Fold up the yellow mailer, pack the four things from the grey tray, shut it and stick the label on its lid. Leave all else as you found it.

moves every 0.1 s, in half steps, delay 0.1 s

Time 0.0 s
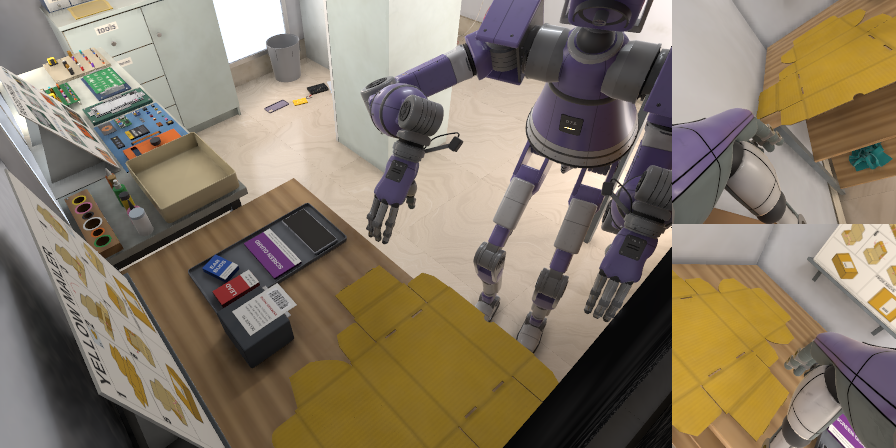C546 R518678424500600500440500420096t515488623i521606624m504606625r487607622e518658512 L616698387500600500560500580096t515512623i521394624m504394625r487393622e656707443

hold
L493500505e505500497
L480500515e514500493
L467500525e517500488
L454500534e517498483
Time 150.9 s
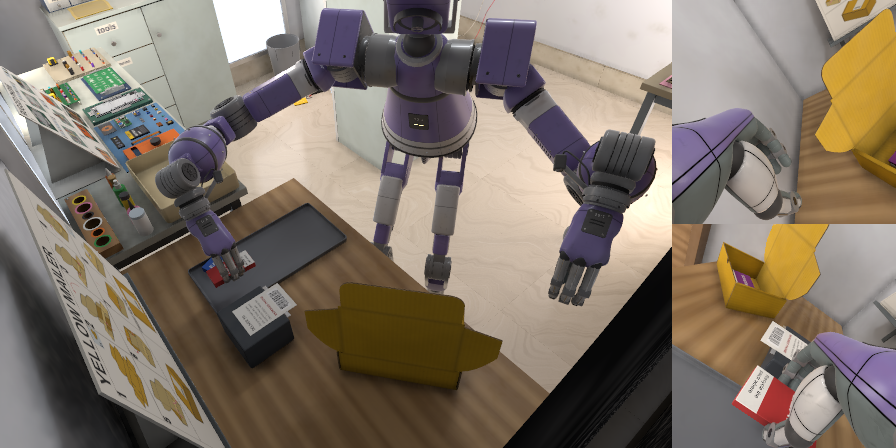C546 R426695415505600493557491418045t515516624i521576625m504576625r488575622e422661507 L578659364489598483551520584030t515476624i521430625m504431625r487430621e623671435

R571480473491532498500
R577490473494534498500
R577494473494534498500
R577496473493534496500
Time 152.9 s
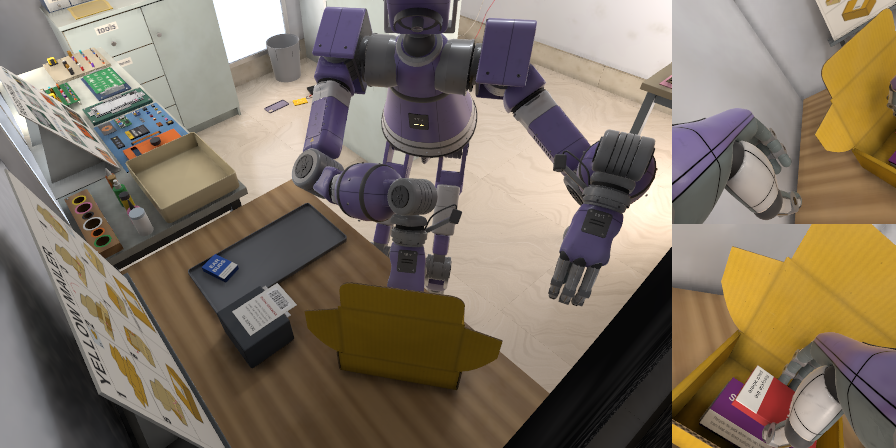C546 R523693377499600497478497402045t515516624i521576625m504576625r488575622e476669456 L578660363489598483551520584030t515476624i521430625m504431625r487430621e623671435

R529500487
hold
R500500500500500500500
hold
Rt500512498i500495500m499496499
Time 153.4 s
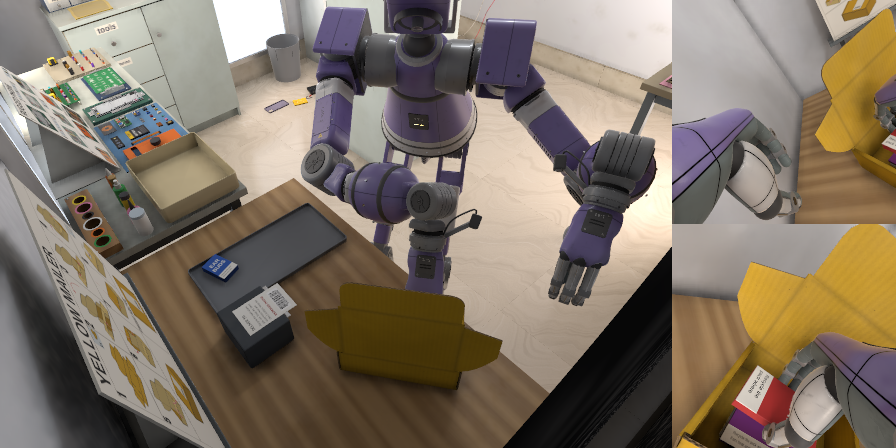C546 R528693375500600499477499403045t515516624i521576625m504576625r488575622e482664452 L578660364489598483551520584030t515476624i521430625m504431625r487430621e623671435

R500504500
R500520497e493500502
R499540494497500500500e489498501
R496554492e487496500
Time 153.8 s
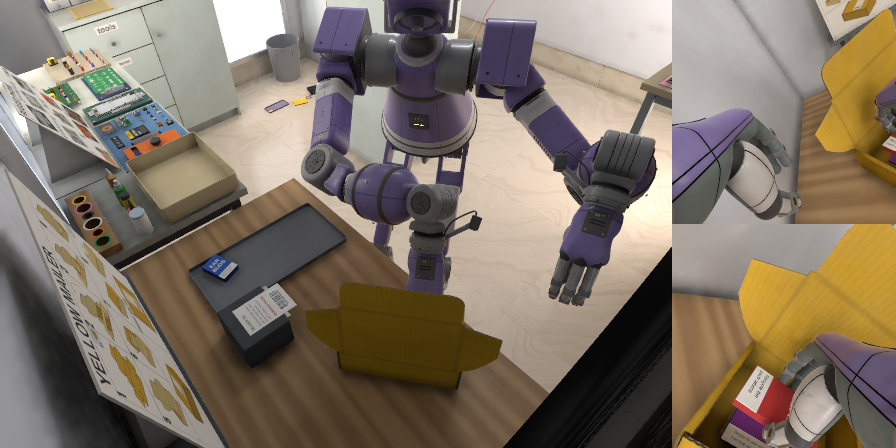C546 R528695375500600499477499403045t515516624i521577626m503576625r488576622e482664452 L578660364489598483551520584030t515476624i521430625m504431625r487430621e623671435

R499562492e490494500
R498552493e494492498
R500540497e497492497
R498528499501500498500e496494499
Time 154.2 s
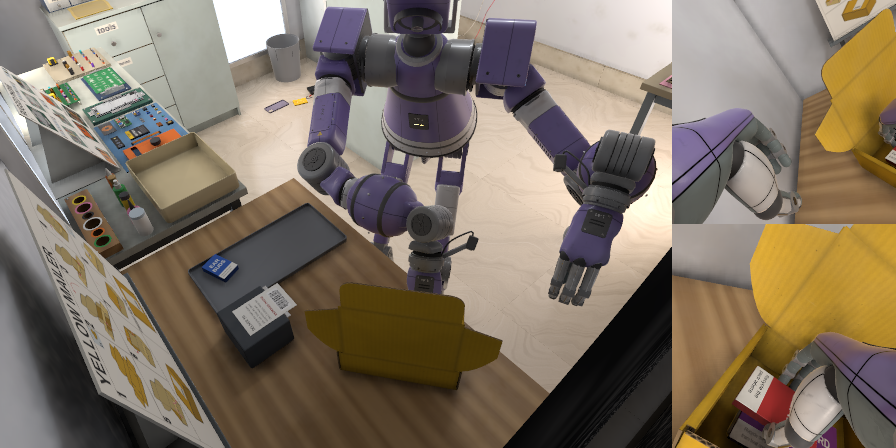C546 R528707373499600498477498403045t515516624i521577626m503576625r488576622e480663452 L578660363489598483551520584030t515476624i521430625m504431625r487430621e623671435

R500524500e500496497
R500514500
hold
hold
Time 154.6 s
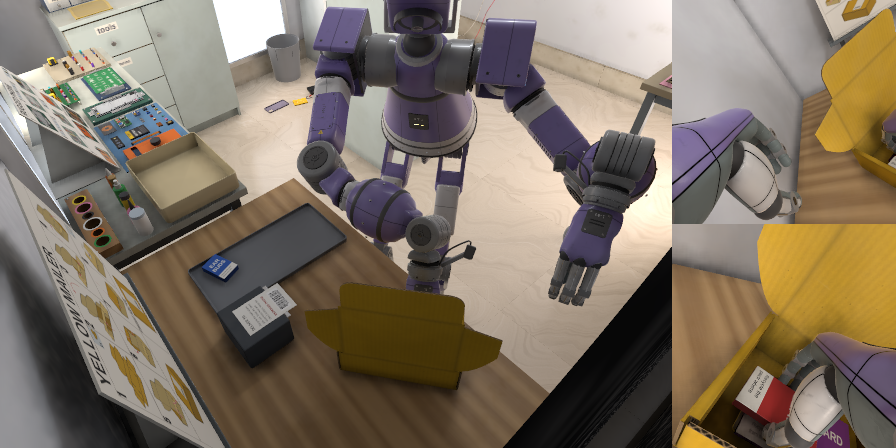C546 R528712373500600498477498403045t515516624i521577626m503576625r488576622e480662452 L578660363489598483551520584030t515476624i521430625m504431625r487430621e623671435

hold
Rt500506500i500497500m500498500r500499500
Rt499500500i500499500m500499500r500499500
Rt500499500i500501500m500501500r500501500
Rt500499500i500502500m500502500r500502500
Rt500499500i500503500m500503500r500503500
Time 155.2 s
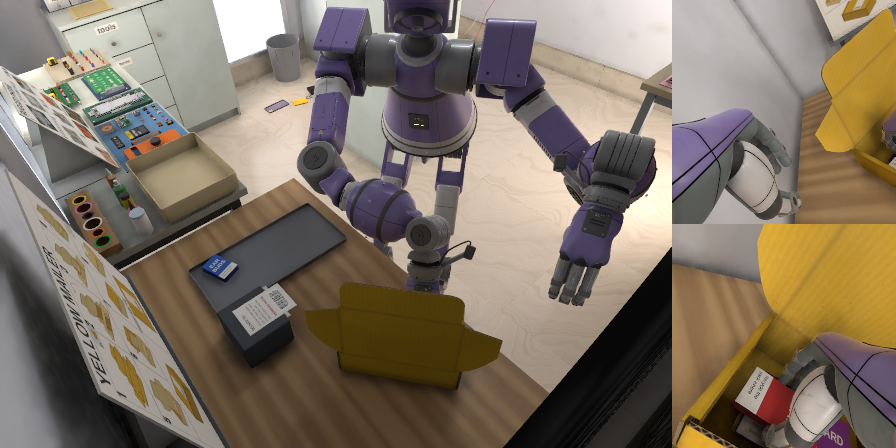C546 R528712373500600498477498403048t515514624i521577626m503577625r488576622e480662452 L578660364489598483551520584030t515476624i521430625m504431625r487430621e623671435

Rt500498500i500503500m500503500r500503500
Rt500493500i500508500m500508500r500510500
Rt500494500
hold
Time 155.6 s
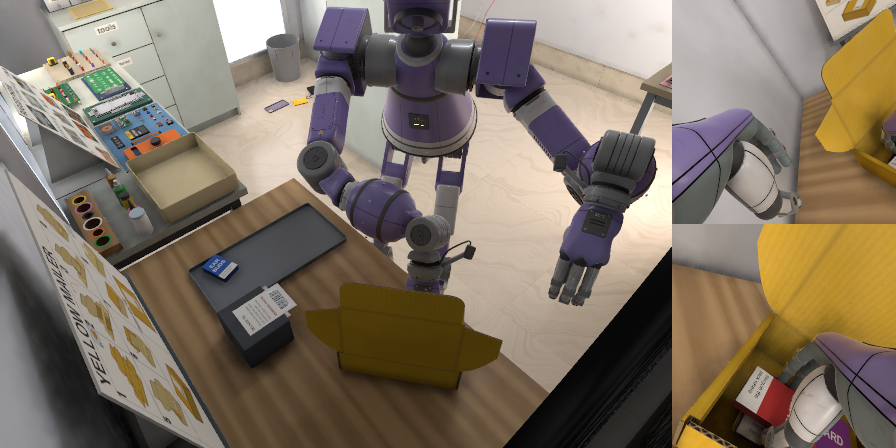C546 R528712373500600498477498403058t515510625i521584626m503583625r488583622e480662452 L578660364489598483551520584030t515476624i521430625m504431625r487430621e623671435

hold
R500486500m501501500e497486495
R500462500e492464488
R496436502e485454487
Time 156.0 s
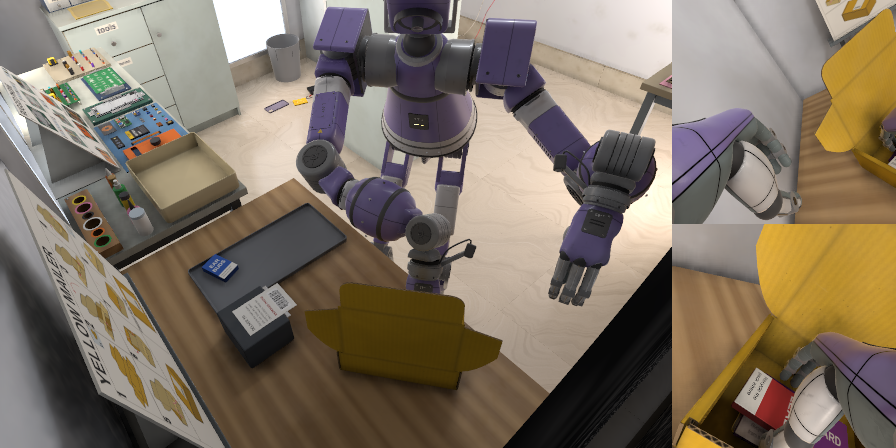C546 R528710373500600498477498403064t515507625i521586626m504586625r488587622e479661451 L578660363489598483551520584030t515476624i521430625m504431625r487430621e623671435

R491414505
R466418516499502502500
R428446537496504502500
R398474551494506501500
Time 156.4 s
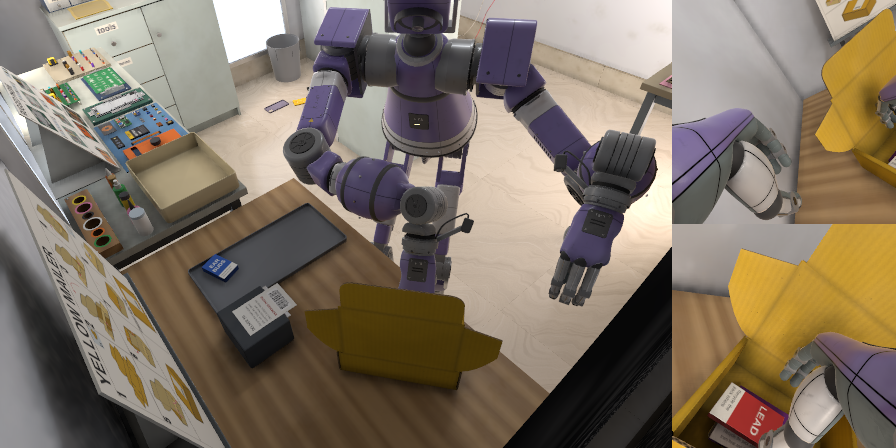C546 R523693375499600497476497403064t515507624i521586626m504586625r488587622e474652450 L578660363489598483551520584030t515476624i521430625m504431625r487430621e623671435

R386490557493506502500
R384494560492506504500
R385494561493506502500
R386496559493508502500e404500582
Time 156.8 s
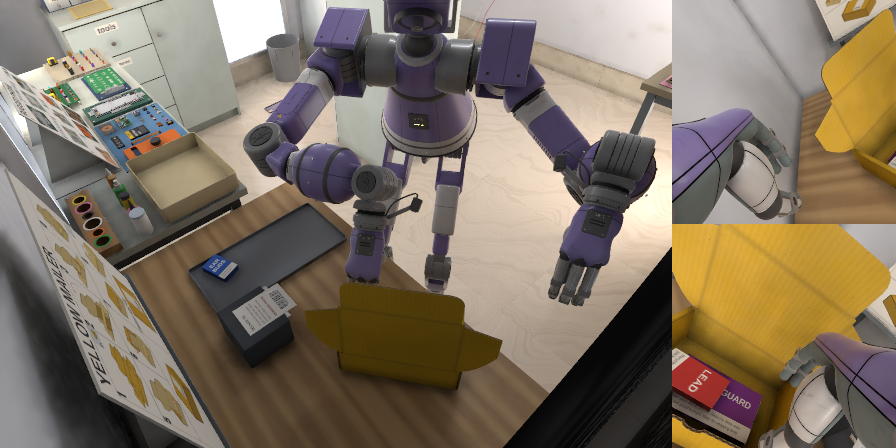C546 R499690388497600491472490404064t515507624i521586626m504586625r488587622e451654461 L578660363489598483551521584030t515476624i521430625m504431625r487430621e623671435

R381498560493508502500e408492590
R385500558496506502500
R384500560497508500500
R384500560497510500500
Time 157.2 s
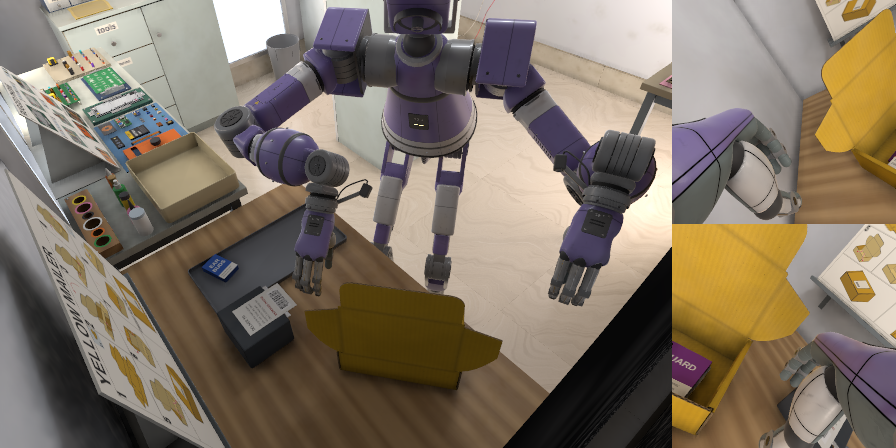C546 R474690400496599486467485407064t515507624i521586626m504586625r488587622e431653480 L578660363489598483551521584030t515476624i521430625m504431625r487430621e623671435

R386502557500510500500e449478600
R387504555503510500500e458472598
R386506557506512499500e467472597
R386508557506512499500e475472593
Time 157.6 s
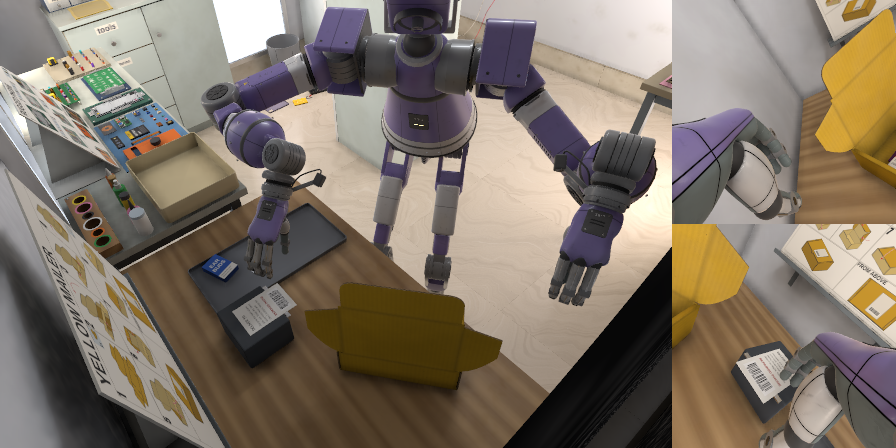C546 R449690413495599486460485409064t515507624i521586626m504586625r488587622e420649502 L578659363489598483551521584030t515476624i521430625m504431625r487430621e623671435

R383506557504512498500e483470590
R387508555504512498500
R387510555504512498500
R408524543507510498500
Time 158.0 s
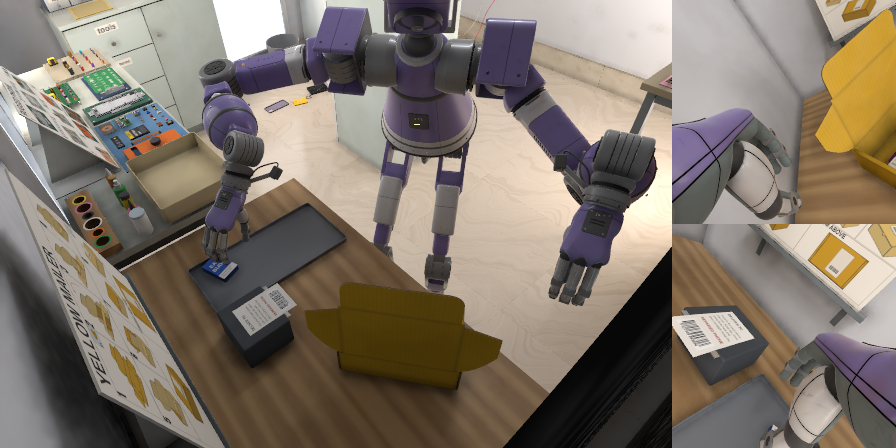C546 R424692425495599490452489413064t515507624i521586626m504586625r488587622e416643522 L578659364489598483551521584030t515476624i521430625m504431625r487430621e623671435

R437544529508506496500
R467558515509504495500
R486560504509502495500
R498544499508500496500
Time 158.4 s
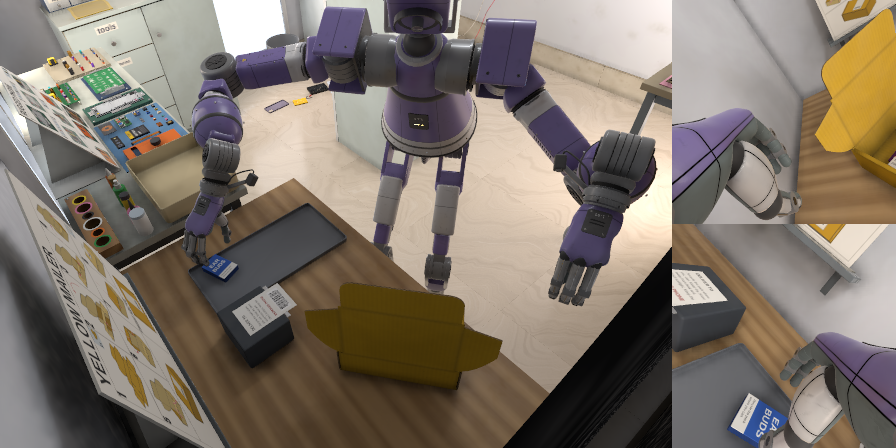C546 R412702431499600496448496415064t515507624i521586626m504586625r488587622e416642528 L578660364489598483551520584030t515476624i521430625m504431625r487430621e623671435

R501520498
hold
R500500500
hold
R500510500
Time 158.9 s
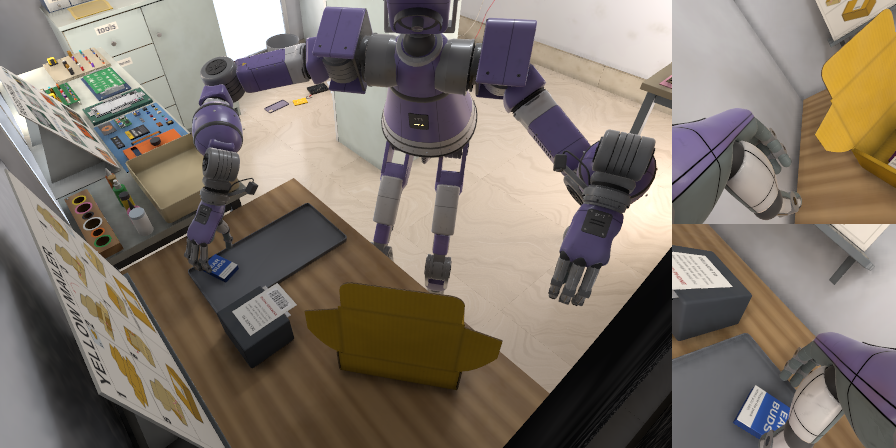C546 R412706431500600499448499414064t515507624i521586626m504586625r488587622e416644526 L578659364489598483551520584030t515476624i521430625m504431625r487430621e623671435

R499526502500502500500
R497536500
R498536499
R500530500
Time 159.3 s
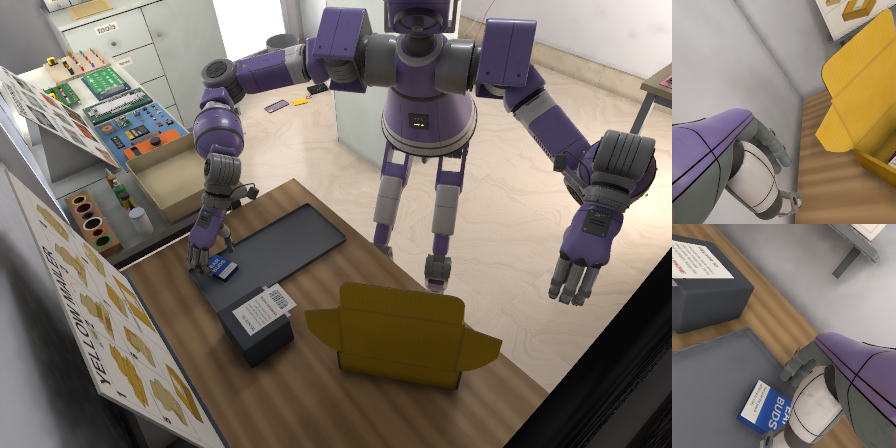C546 R412711431500600499447499415064t515507624i521586626m504586625r488587622e416646525 L578660364489598483551520584030t515476624i521430625m504431625r487430621e623671435

R502526501
R500516500
R500508500
hold
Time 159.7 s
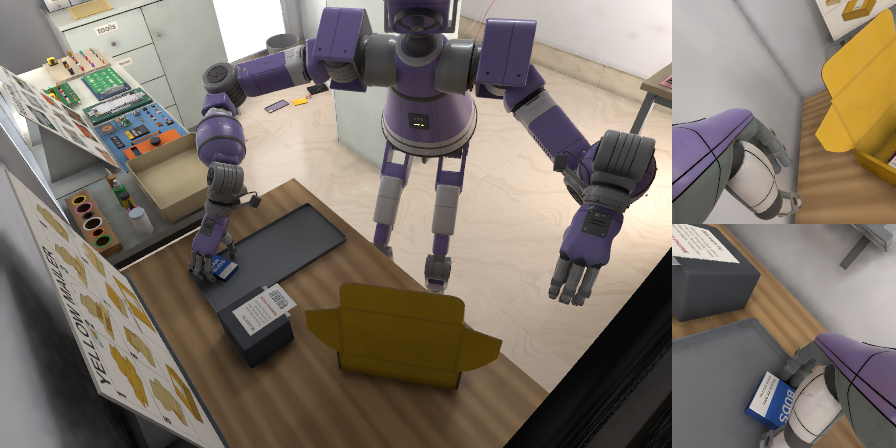C546 R412716431500600499447499415064t515507624i521586626m504586625r488587622e416648525 L578660364489598483551520584030t515476624i521430625m504431625r487430621e623671435

hold
Rt500503500i500499500m500497500r500498500
Rt500505500i500497500m500495500r500496500
Rr500496500
Rt500504500i500497500m500495500r500495500
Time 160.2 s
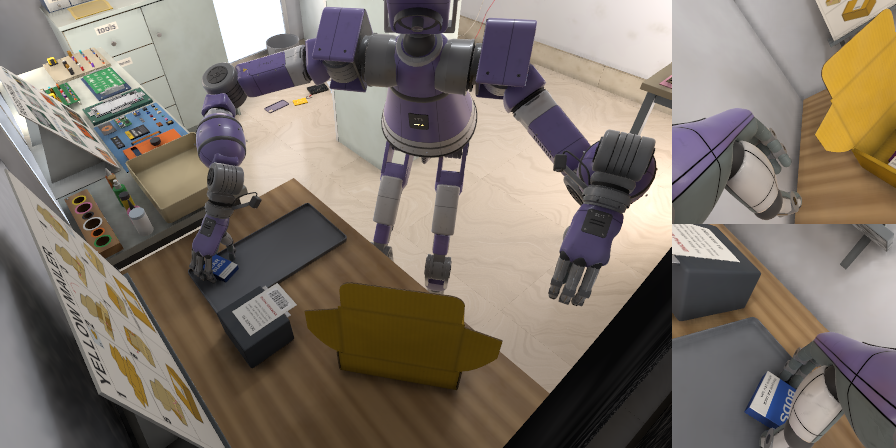C546 R412716431500600499447499415059t515510625i521585626m504583625r488585622e416648525 L578660364489598483551520584030t515476624i521430625m504431625r487430621e623671435

Rt500504500i500496500m500495500r500495500
Rt500504500m500495500r500495500
Rt500504500i500496500m500495500r500495500
Rt500504500i500495500m500495500r500495500
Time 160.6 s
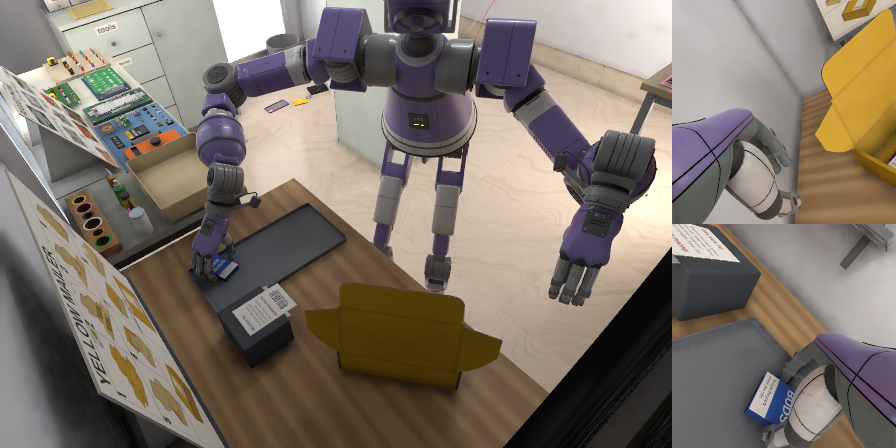C546 R412716431500600499447499415050t515514625i521581626m504578625r488579622e416648525 L578660364489598483551520584030t515476624i521430625m504431625r487430621e623671435

Rt499499500i500494500m499500500r500495500
Ri500494500m500501500r500494500
Rt499502500i500498500m500499500r500499500
Rt500508499i500498499m500497499r500499499
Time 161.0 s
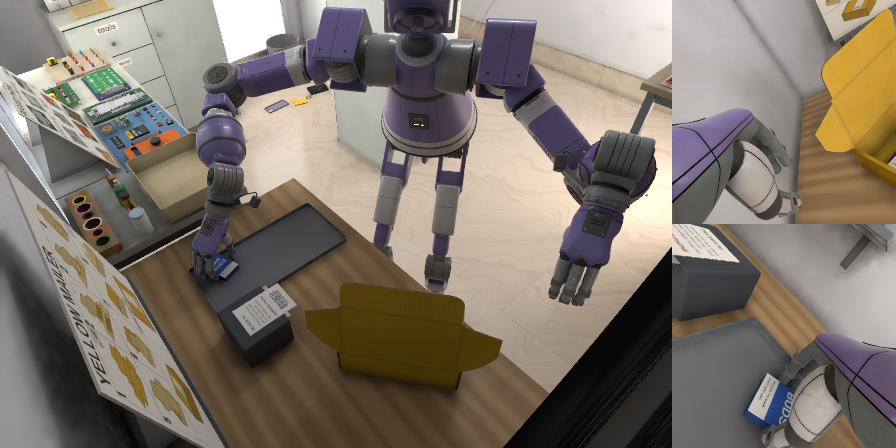C546 R412716431500600499447499415049t515512625i521575626m504577626r488574622e416648525 L578660364489598483551520584030t515476624i521430625m504431625r487430621e623671435

Rt501514498i500497499m500496499r500498499
Rt501514498i500495499m500496499r500498499
Ri499494499r500499500
Ri499493499m500496499
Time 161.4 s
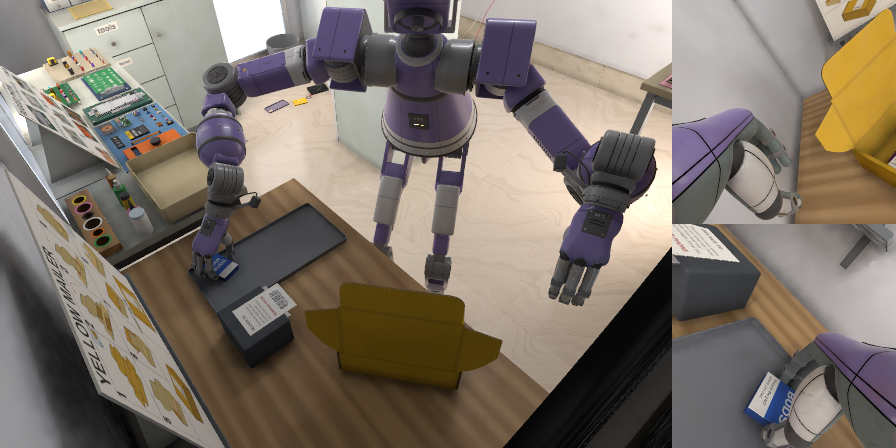C546 R412716431500600499447499415045t516515624i521576625m504575625r487575622e416648525 L578660364489598483551520584030t515476624i521430625m504431625r487430621e623671435

R500498500
R500484500i500493499r500498500
R500468500499502502500
R500450500497500503500
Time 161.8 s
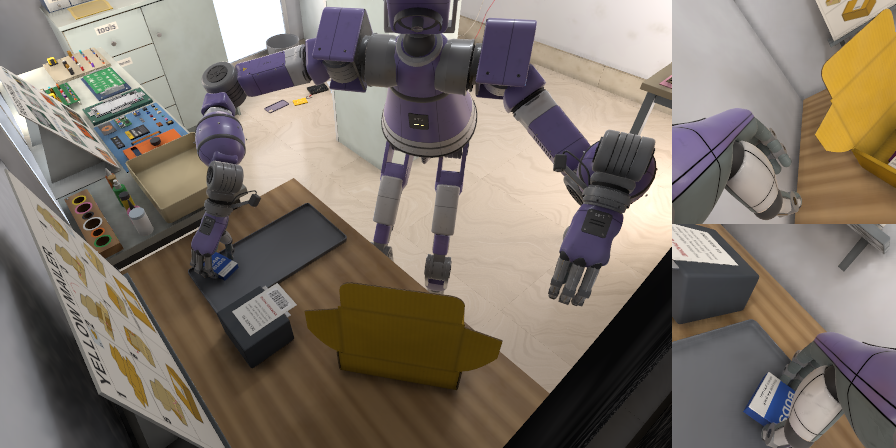C546 R412714431499600499447499415045t516515624i521576625m504575625r487575622e416647525 L578660363489598483551520584030t515476624i521430625m504431625r487430621e623671435

R502436501495500503500
R508420499492500504500
R519416492491498505500e497470510
R552434475491492505500e498488490
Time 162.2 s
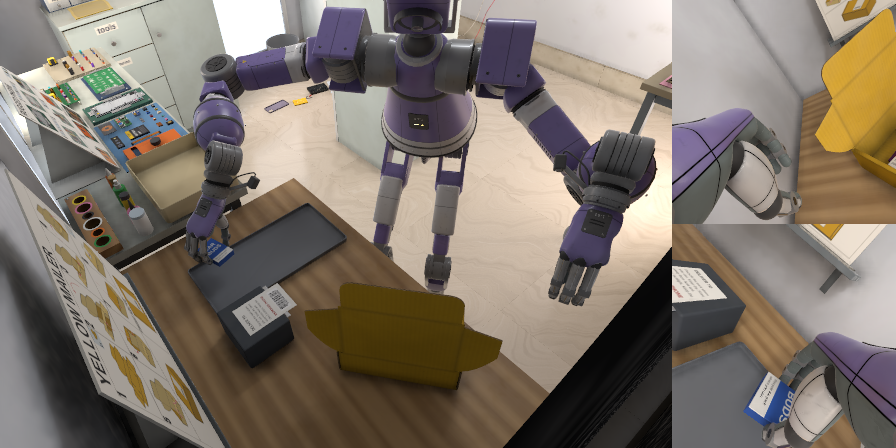C546 R413699430496600494447493415045t516515624i521576625m504575625r487575622e416643528 L578660364489598483551520584030t515476624i521430625m504431625r487430621e623671435

R581462461491488505500t499512498r500498499e500508466
R602484452492488504500
R609490447493486502500
R606494447496486502500
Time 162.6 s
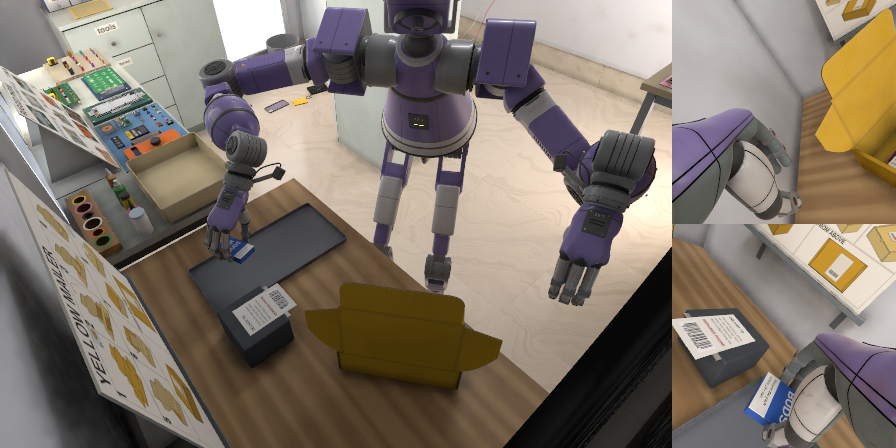C546 R431691422494599487455485412045t516515624i521576625m504575625r487574621e416644522 L578660363489598483551520584030t515476624i521430625m504431625r487430621e623671435

R609494447495486503500
R606494447493486502500e522524417
R604496449494486501500e529520415
R605496444497488500500e538520407
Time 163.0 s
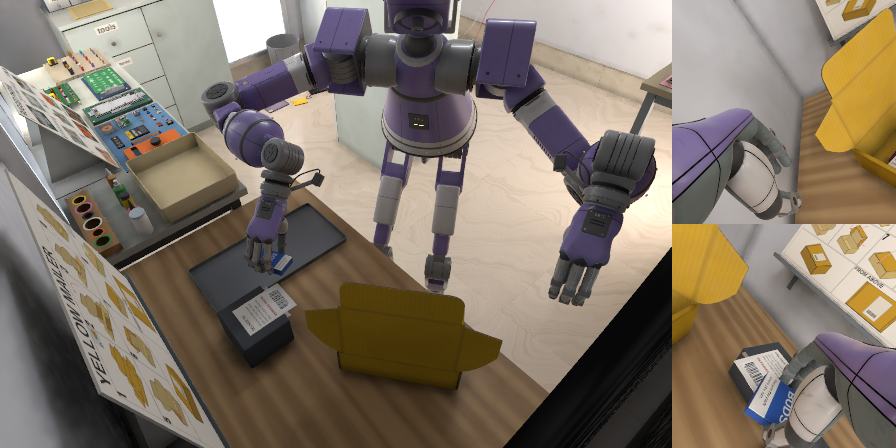C546 R454690410494598482464481408045t516515624i521576625m504575625r487575621e419650505 L578659364489598483551520584030t515476624i521430625m504431625r487430621e623671435

R604500446503490500500e546518403
R601502443506490499500e553514404
R595504444507492498500e559510409
R594504443508492496500e567506413
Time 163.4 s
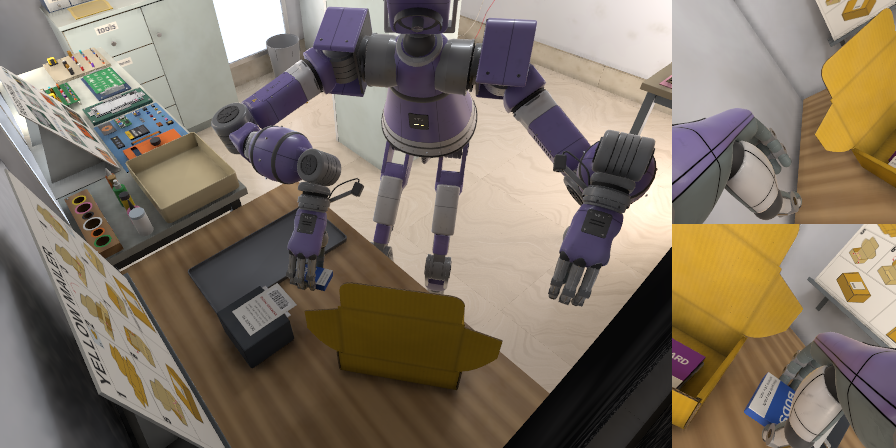C546 R476690398495599484471484406045t516515624i521576625m504575625r487575621e429654484 L578660363489598483551520584030t515476624i521430625m504431625r487430621e623671435

R593508444511494496500e573502418
R591510443514494496500
R590510444514494496500
R575508453511496496500
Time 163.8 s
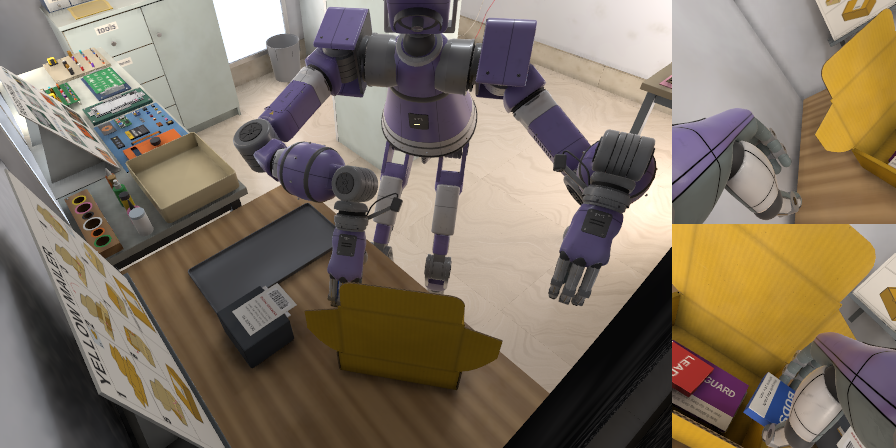C546 R496692386499600494475494403045t516515624i521576625m504575625r487575621e444654466 L578660364489598483551520584030t515476624i521430625m504431625r487430621e623670435

R552504468507498498500
R524500483
R507500495500500500500t498512498r501499500
hold
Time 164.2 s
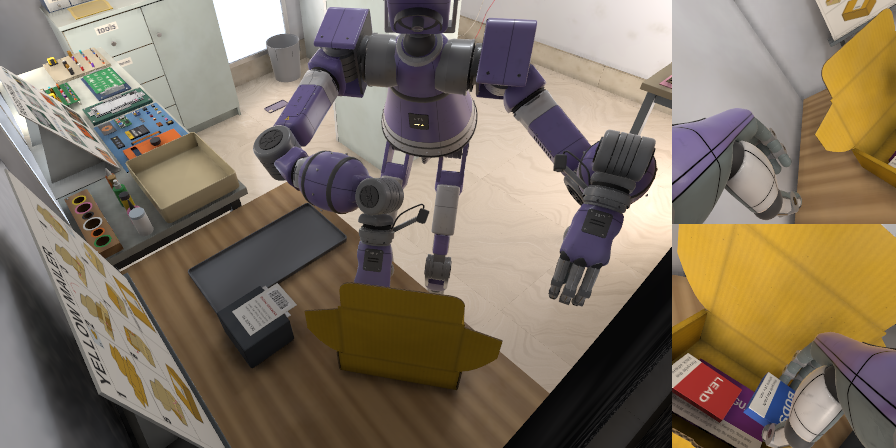C546 R506693380500600499477499403045t516515624i521576625m504575625r487575621e457654457 L578660363489598483551520584030t515476624i521430625m504431625r487430621e623671435

hold
R498520499
R497542495e502514504
R496558492497500500500t501512499e503522505
